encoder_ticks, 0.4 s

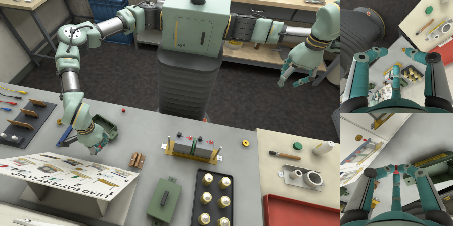R joints 99 34 -116 69 -100 87 -9, 605 -284 69, 0 0 -100, -97 -26 0, 9, tips 0 -12 146, 10 6 146, -12 7 146. L joints 120 79 -80 126 -131 161 59, 286 388 300, 0 0 -100, 26 96 0, 46, tips 0 31 146, 26 -15 146, -27 -16 146. Torso joints 367. Base. Camera 859 58 776, -56 -11 -82, -22 98 2
3178,2437,725,2836,909,3037,1944,9,0,-12,146,10,6,146,-12,7,146,3419,2948,1138,3481,563,3876,2714,46,0,31,146,26,-15,146,-27,-16,146,367,0,0,2048

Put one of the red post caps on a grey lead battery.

3266,2409,733,2889,916,3117,1997,0,0,0,140,-5,-2,137,4,-2,137,3418,2948,1138,3480,562,3876,2714,46,0,31,146,26,-15,146,-27,-16,146,367,0,0,2048
